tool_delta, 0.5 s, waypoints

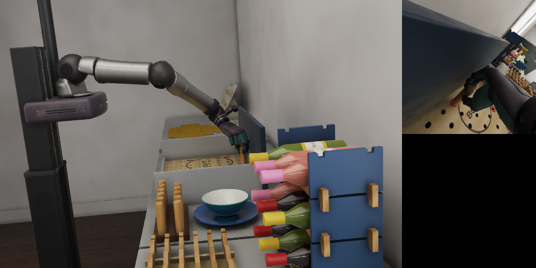R 139 422 1732, 21 97 -8, 51 -19 -84, 18, tips 15 30 124, 24 63 125, 6 62 125, -10 43 56, -22 42 51. Base. Camera 556, -2 19 98, 100 8 0

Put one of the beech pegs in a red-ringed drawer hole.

R499501506500500500485t501513496i500493498m500494498r500500500l501499501 B500500500
